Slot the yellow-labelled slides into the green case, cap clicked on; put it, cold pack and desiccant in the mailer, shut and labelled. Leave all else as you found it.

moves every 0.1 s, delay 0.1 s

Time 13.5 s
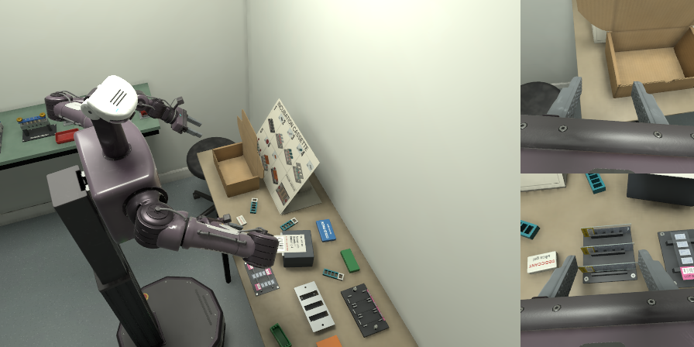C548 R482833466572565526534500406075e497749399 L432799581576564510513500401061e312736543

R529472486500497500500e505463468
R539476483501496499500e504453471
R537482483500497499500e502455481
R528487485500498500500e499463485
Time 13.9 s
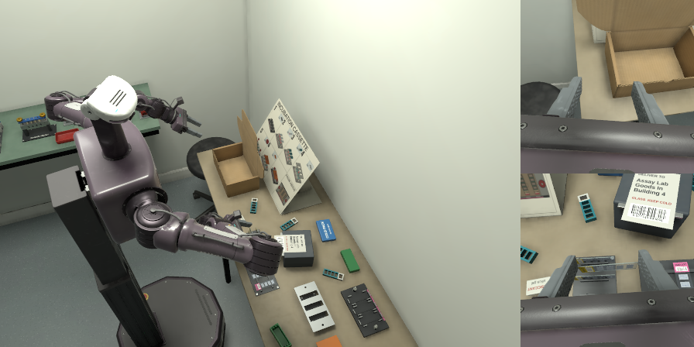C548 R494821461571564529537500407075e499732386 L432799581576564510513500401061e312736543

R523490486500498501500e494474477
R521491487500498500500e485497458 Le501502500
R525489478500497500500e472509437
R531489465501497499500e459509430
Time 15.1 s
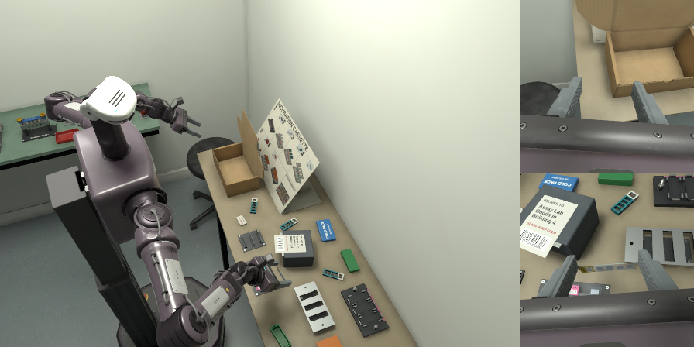C548 R517818415567565537548500412075e452724333 L432799581576564510513500401061e312735544

R498512448500498500500
R498511448500498500500
R497512450
R498511454500499500500
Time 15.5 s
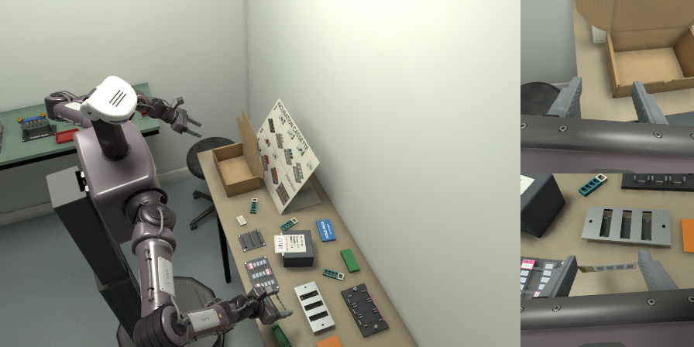C548 R517823392566564539551500414075e443717330 L432799581576564510513500401061e312736544

R498508464500499500500e494497499
R499505475500499500500e495500499
R499503487
R499501495
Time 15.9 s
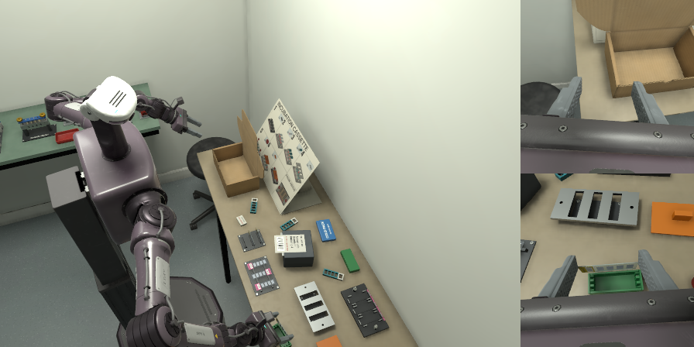C548 R516827376565564540553500415075e440715330 L432799581576564510513500401061e312736544

hold
hold
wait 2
R499499501
hold
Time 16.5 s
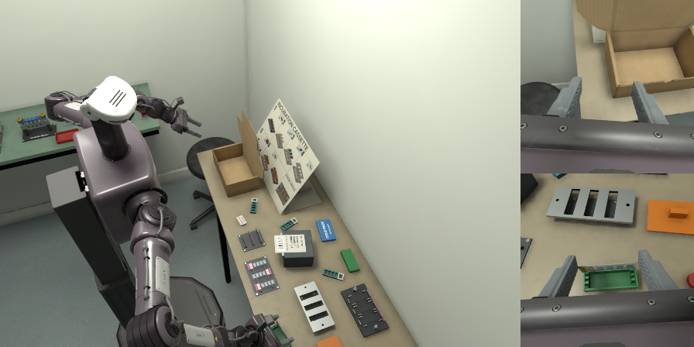C548 R516827374565564540552500415075e440715330 L432799581576564510513500401061e312736544

hold
R500505499504500502500
R501511499507500504500
R501512499505500503500e518507504
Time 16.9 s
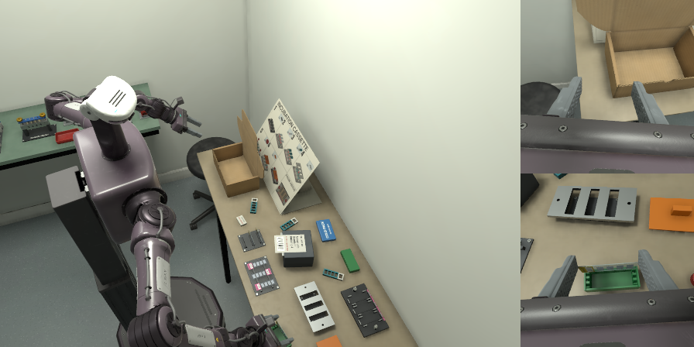C548 R516829374564564542552504415075e441716330 L432799581576564510513500401061e312736544

R500510499e516504504
R499506499e511503503
R499502499e507502502
R498502500497500498500e509501503
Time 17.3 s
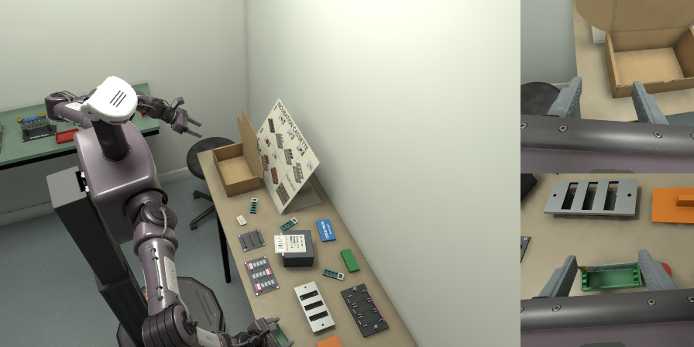C548 R517833374563564544552508415075e447718331 L432799581576564510513500401061e312736544

R498503501493500496500
R498503501495501497500
hold
R499499500
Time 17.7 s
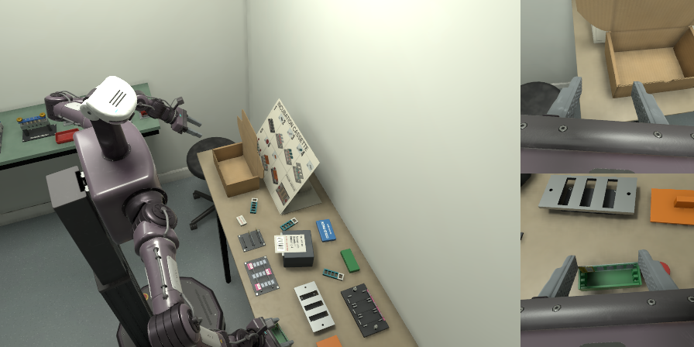C548 R516834375565564540552501414075e450718332 L432799581576564510513500401061e312736544

hold
R499500500
R499505500
R499509500500499499513
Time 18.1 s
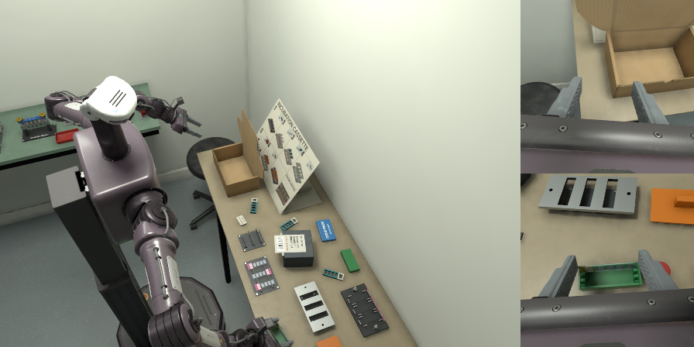C548 R517834375565564540552501414075e450718332 L432799581576564510513500401061e312736544

R499506500
R499502500500500500500
hold
hold
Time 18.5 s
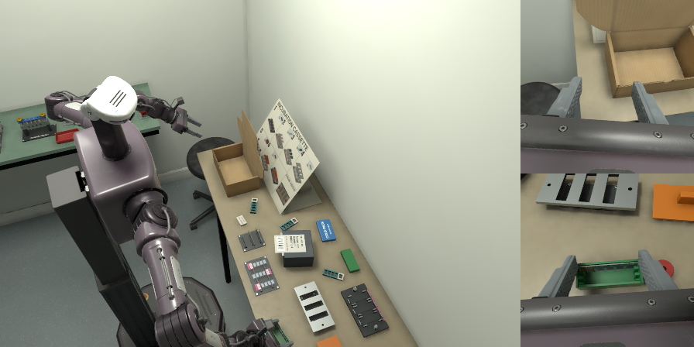C548 R517837375565564540552500415077e453721333 L432799581576564510513500401061e312736544

hold
hold
hold
R500487501
R500476505
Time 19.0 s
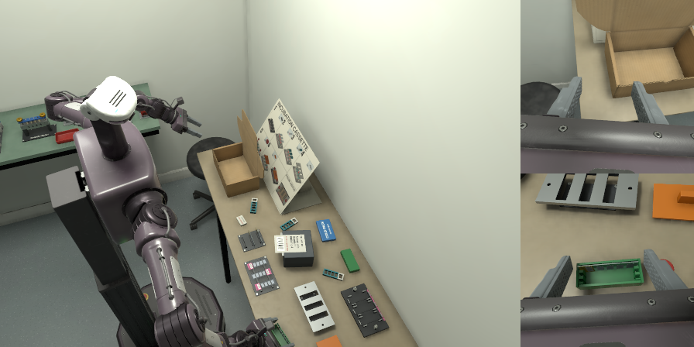C548 R516837375565564540552500415088e453721333 L432799581576564510513500401061e312736544

R499475521500501500500
R500480539500502500500
R502484549500502500500
R503486552500502500500
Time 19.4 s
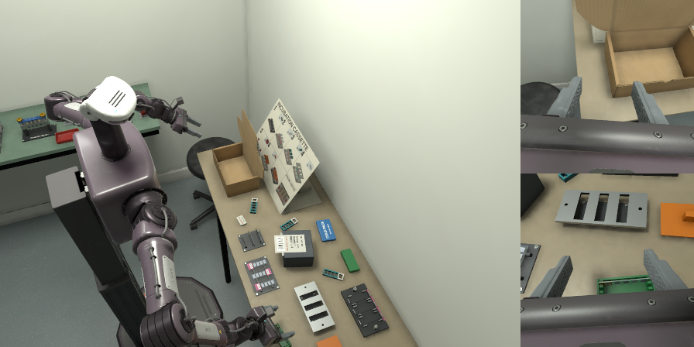C548 R517827384566564539551500414088e448716331 L432799581576564510513500401061e312736544

R503487553500502500500
R502487552500502500500
R501487552500502500500
R500487552500502500500
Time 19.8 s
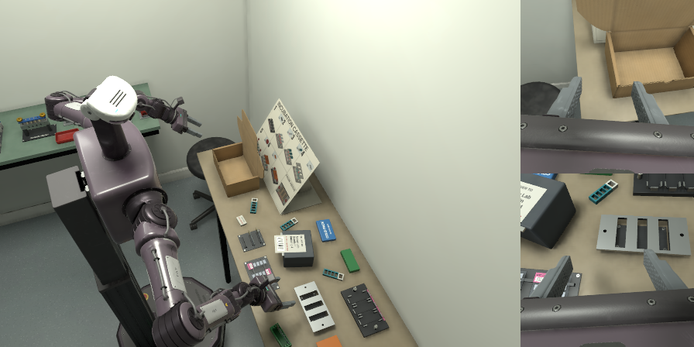C548 R519822407567564537548500412088e454720333 L432799581576564510513500401061e312736544

R498489552500502500500
R495492552500503500500
R490495552500503500500
R484498550500503500500
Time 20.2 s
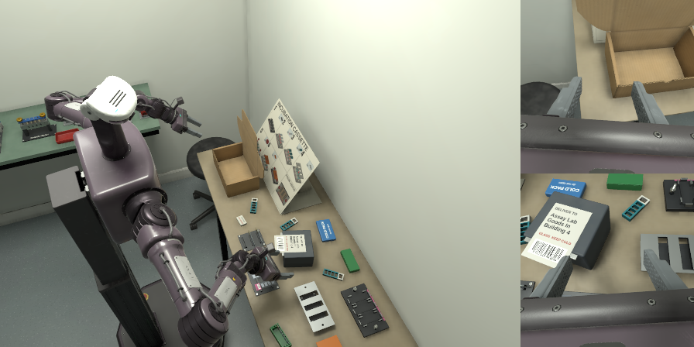C548 R518817430568564534545500411088e466729340 L432799581576564510513500401061e312736543

R477502547500504500500
R472505544500504499500e535535548
R469509538500504499500e534530556
R467512532500503500500
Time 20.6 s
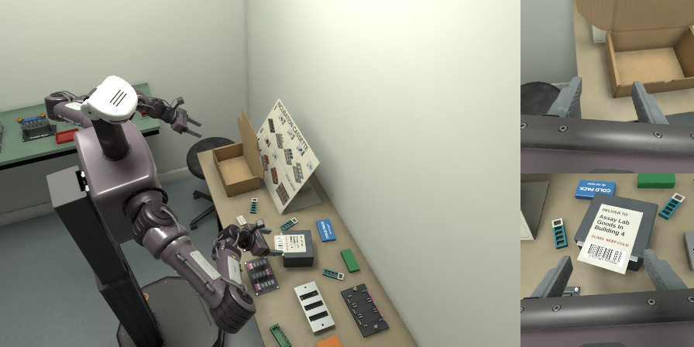C548 R509818452570564531540500408088e482743357 L432799581576564510513500401061e312736543

R465514526500503500500
R466514521500503500500e530495594
R471512517500503500500e517488581
R477509512e505494555
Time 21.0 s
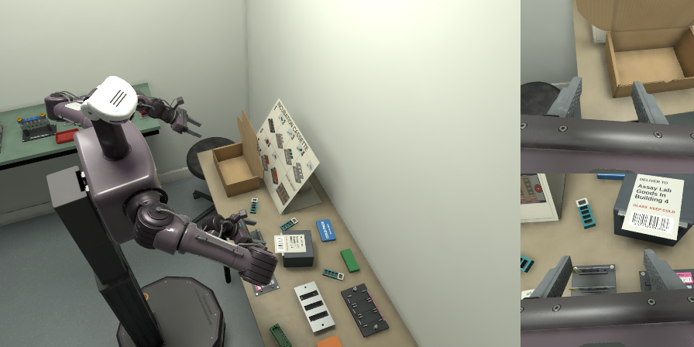C548 R495824464571565527536500407088e496748392 L432799581576564510513500401061e312736543

R483506506501502500500e500499529
R491503501
hold
hold
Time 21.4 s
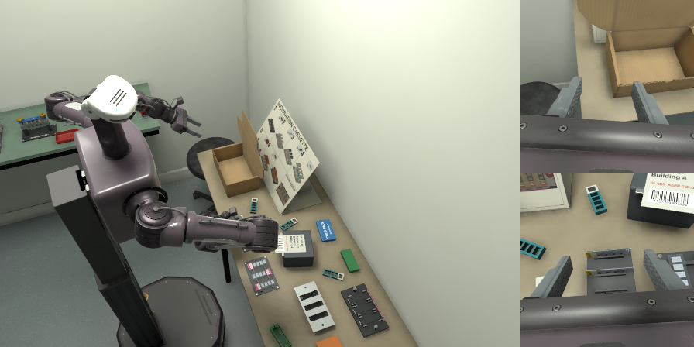C548 R488827468572564525533500406088e498745409 L432799581576564510513500401061e312736543

hold
R502506500
R504512500500499500496
R503516499
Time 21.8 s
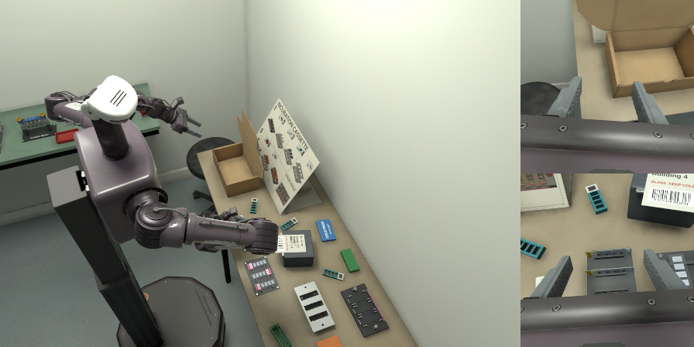C548 R488828468572564526533500406088e497747407 L432799581576564510513500401061e312736543

R502517499
R500515499
R499510499500500500497
R499505499
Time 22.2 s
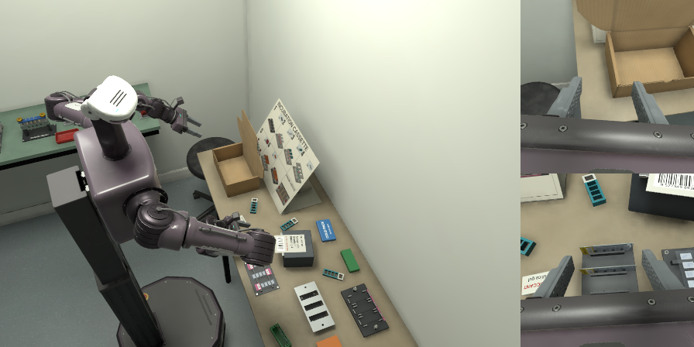C548 R490835468572564526534500406084e495754403 L432799581576564510513500401061e312736543

hold
hold
R499499498500500500496
hold
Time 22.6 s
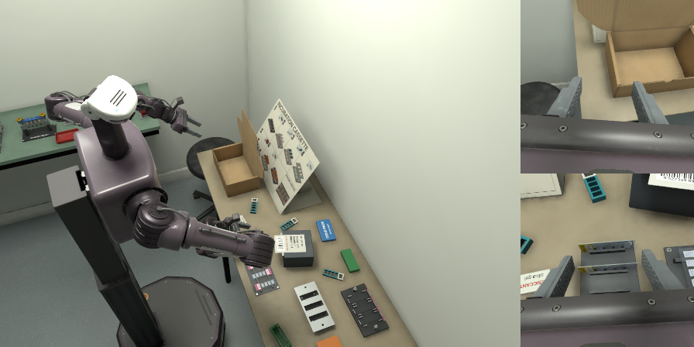C548 R490837469572564526534500406084e494755403 L432799581576564510513500401061e312736543

R499500499500500500496
hold
R499499499501500500496
R499499498
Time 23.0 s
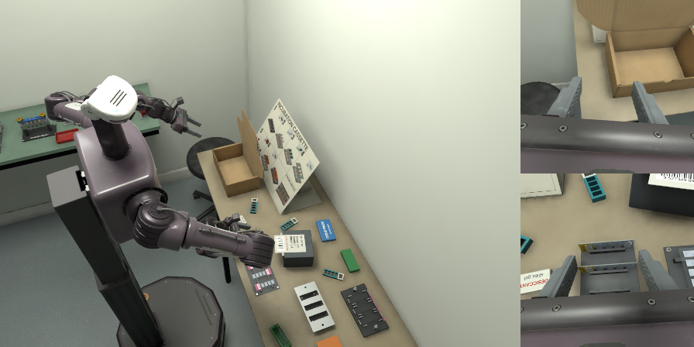C548 R490837469572565525534499406076e494755403 L432799581576564510513500401061e312736543

hold
hold
hold
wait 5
Re496508500
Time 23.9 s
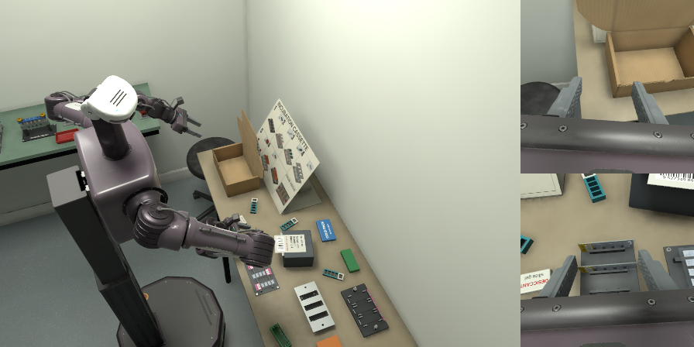C548 R490837468572564526534500406075e494755403 L432799581576564510513500401061e312736543

Re493513500
Re493514499
Re493513498
R499497498e495509500
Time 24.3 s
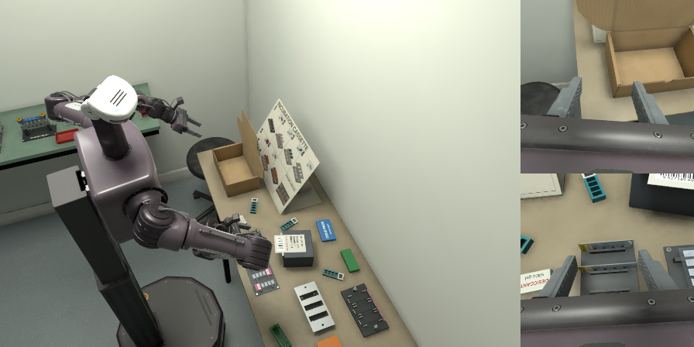C548 R490837468572564526534500406075e492759403 L432799581576564510513500401061e312736543

R499487499e504491511
R500479496e513473518
R503478487500498500500
R506483474499495500500
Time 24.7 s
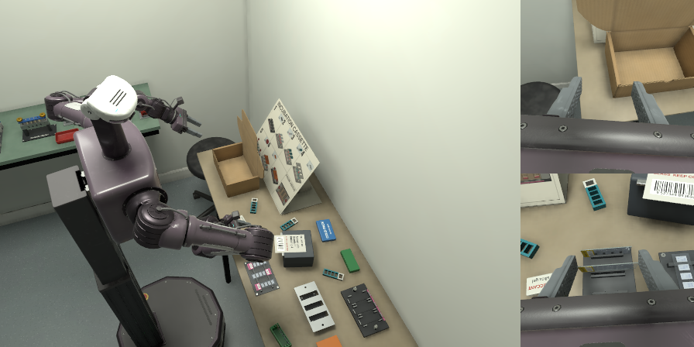C548 R490831468572564527535500406075e494755408 L432799581576564510513500401061e312736543

R509492461500494499500e500494437
R511501454501493499500e488494416
R511504451500493499500e477488410
R511503451500494500500e468479414
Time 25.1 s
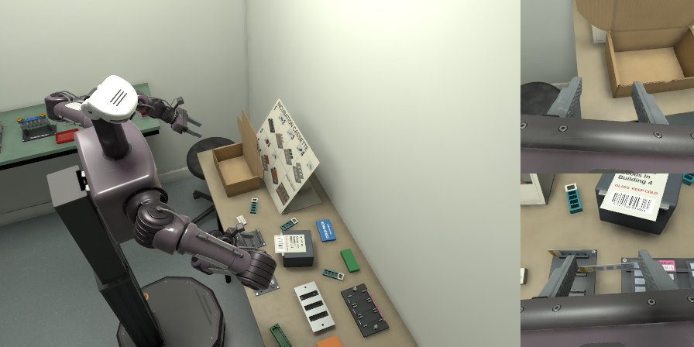C548 R495829451570564533543499410075e494749384 L432799581576564510513500401061e312736543

R511501451e461474423
R511499451501498501500e454471434
R513498450500498500500e452470446
R513498449500498500500e454467457
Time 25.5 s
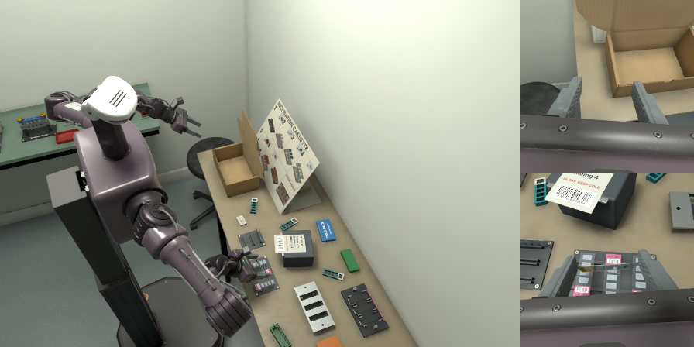C548 R500829429567564536548500412075e477739350 L432799581576564510513500401061e312736543

R513498449
R514498450500499500500e465470478
R514498450e472471485 Le501501501
R513498450500499500500
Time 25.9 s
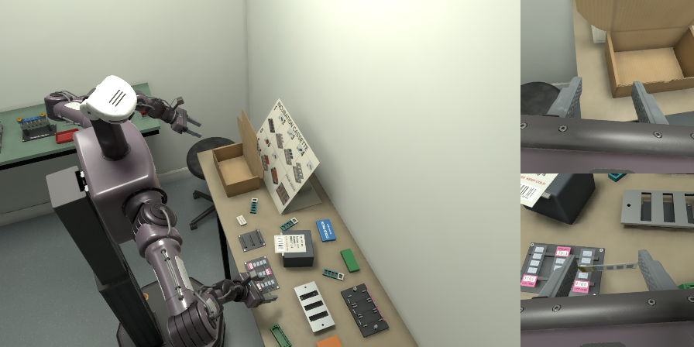C548 R506828407567564538549500413075e459725336 L432799581576564510513500401061e312735544

R512498450500498500500
R514496451
R512498453500499500500
R511498457
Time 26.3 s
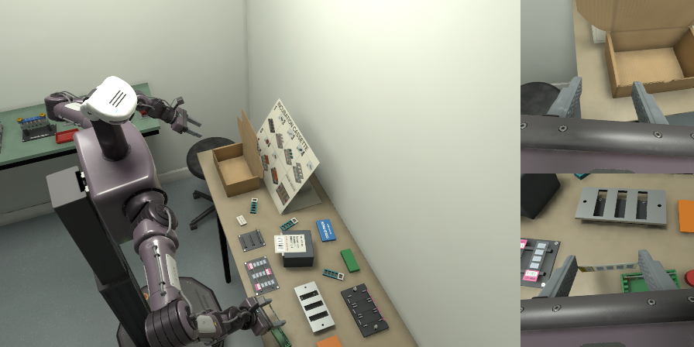C548 R511827388566564539551500414075e450715332 L432799581576564510513500401061e312736543

R508498468
R505499479
R502499490499500499500
R500499497
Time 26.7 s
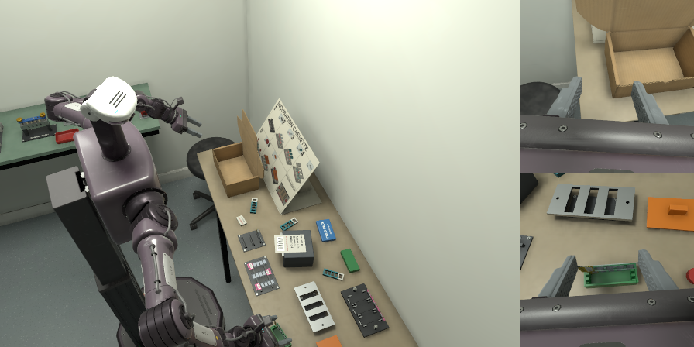C548 R515827373565564540552500414075e447712332 L432799581576564510513500401061e312736544

hold
hold
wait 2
R499499501501499500500
hold
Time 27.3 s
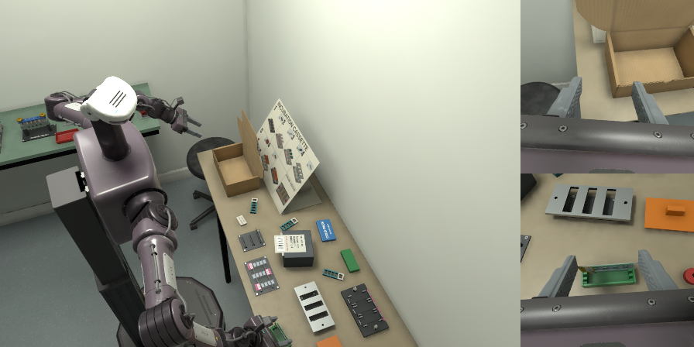C548 R515827373566564539552499415075e447712332 L432799581576564510513500401061e312736544

R499500500500500500500
R499500500
hold
hold
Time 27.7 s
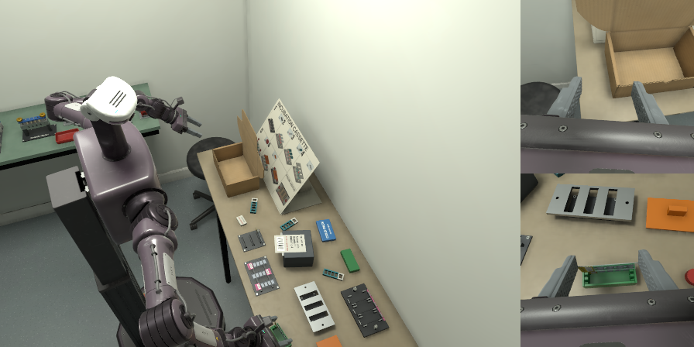C548 R515827373565564540552500415075e447712332 L432799581576564510513500401061e312736544

R499505500503500502500
R499511500506500504500
R499512499505500503500
R500510499503500501500
R500506500
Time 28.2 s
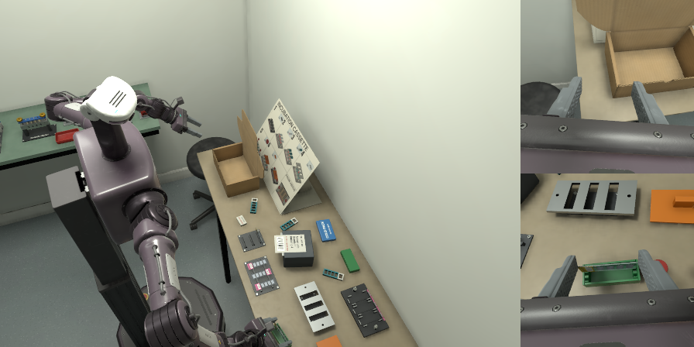C548 R515831373563564544552507415075e450715332 L432799581576564510513500401061e312736544

R499503499499501500500
R498502500496501498500
R497503501494500496500
R498502501495500497500
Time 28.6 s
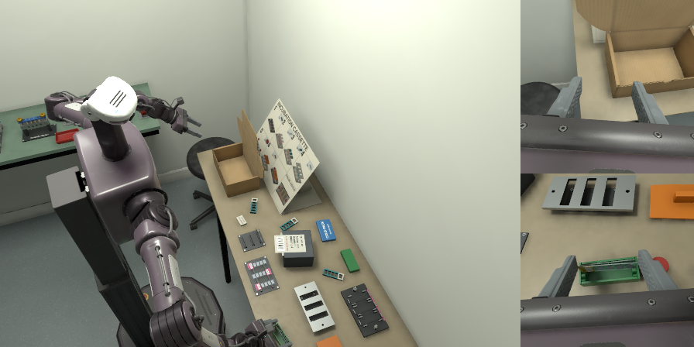C548 R515833373564564543552505415075e452716333 L432799581576564510513500401061e312736543

hold
hold
hold
R499505499
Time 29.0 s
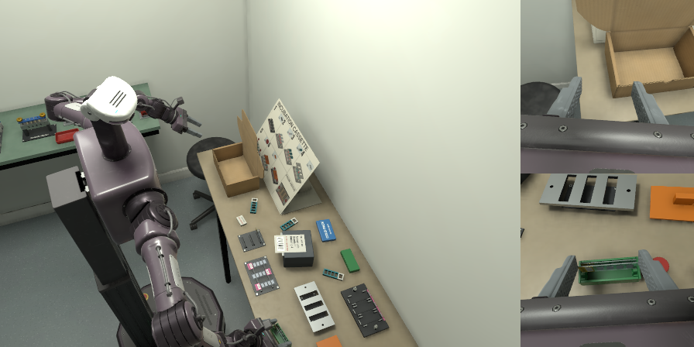C548 R515834374565565540552500415075e452717333 L432799581576564510513500401061e312736544

R499509500500500499513
R499506501
R499502500
hold
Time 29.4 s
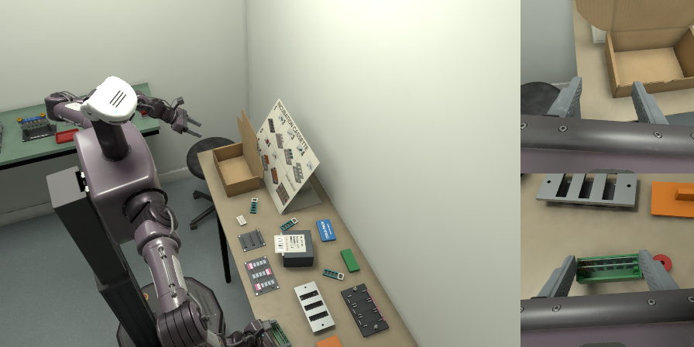C548 R515837374566564540552500415084e454719334 L432799581576564510513500401061e312736544

hold
hold
hold
R499489500
R499478503e481484494
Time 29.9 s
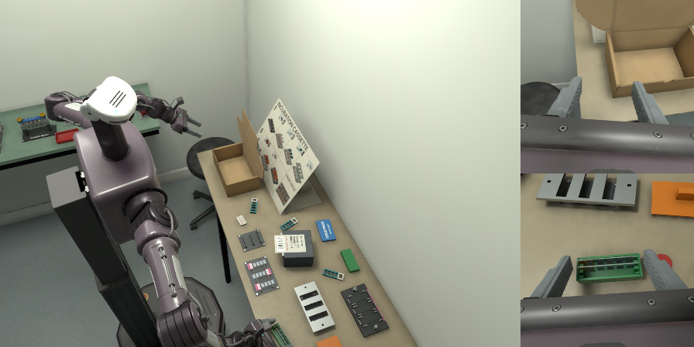C548 R515836374566564540552500415088e455720334 L432799581576564510513500401061e312736543

R495477517500501500500
R491481534500502500500
R490485544500502501500
R491488547500503500500
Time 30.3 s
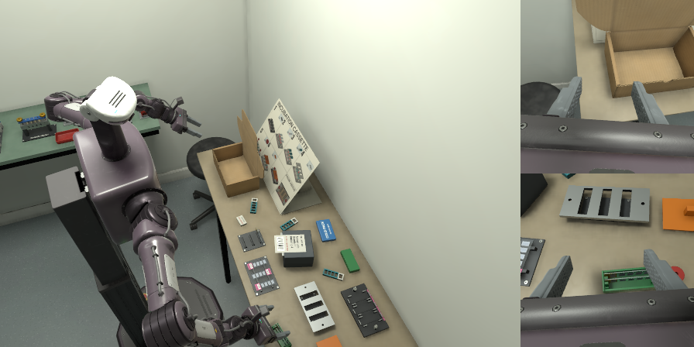C548 R513827384566564538550500414088e448714332 L432799581576564510513500401061e312736543

R490490548500503500500
R489491547500503500500
R489492547501503500500
R489494548501502500500
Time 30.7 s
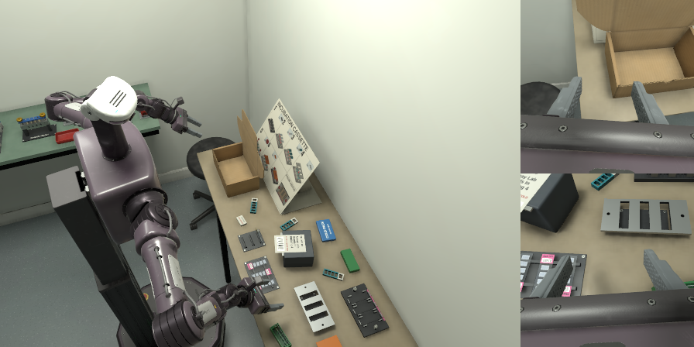C548 R508823405568565535546500411088e453718333 L432799581576564510513500401061e312736544

R489496548500502500500
R490498548500503500500
R489499548500503500500e536540529
R489501548500503500500e537541536
